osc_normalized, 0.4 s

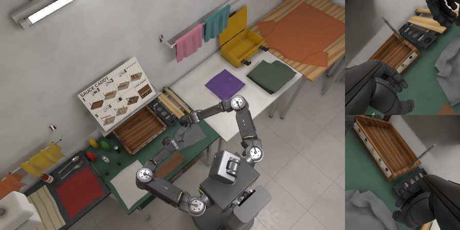R 575 -121 169, -4 0 -100, 94 33 -4, 6, tips 13 30 104, 17 49 105, 3 49 105, -10 49 102, -23 50 92. L 525 47 180, -7 0 -100, -100 7 7, 22, tips 13 -23 104, 17 -57 105, 3 -59 105, -10 -60 103, -23 -61 92. Base. Camera -107 329 1821, 43 -23 -87, -63 -77 -10

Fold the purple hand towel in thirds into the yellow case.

[0.153, -0.151, -0.199, 0.031, -0.102, 0.359, 0.93, -0.004, -0.003, 0.004, 0.002, -0.007, 0.005, 0.000, -0.006, 0.005, 0.000, 0.000, 0.000, 0.000, 0.000, 0.000, -0.051, -0.217, -0.158, -0.003, -0.086, -0.093, 0.32, 0.000, 0.000, 0.000, 0.000, 0.000, 0.000, 0.000, 0.000, 0.000, 0.000, 0.000, 0.000, 0.000, 0.000, 0.000, 0.000, 0.000, 0.000]
